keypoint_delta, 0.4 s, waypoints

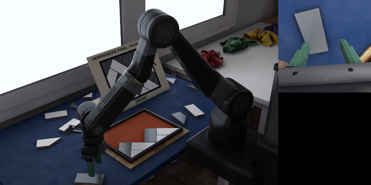R -173 856 1024, 0 100 1, 23 -1 97, 64. Base. Camera 903, -1 47 88, 100 1 0

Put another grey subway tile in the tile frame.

R480502478510500494490500506 B500500500
